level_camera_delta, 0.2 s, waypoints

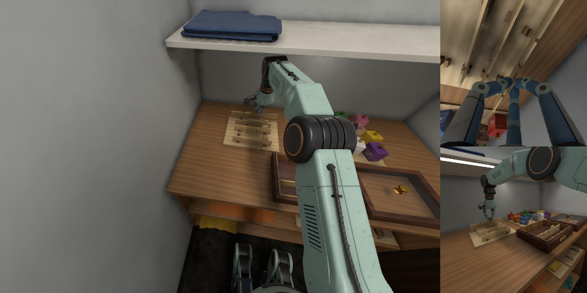R 205 478 618, 4 97 25, 17 -26 95, 2, tips 0 -11 147, 7 4 146, -5 5 146. Base. Camera 565, 0 78 62, 100 0 0

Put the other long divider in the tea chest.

R501491497503500500498t500514493i486491490m514491490 B500500500
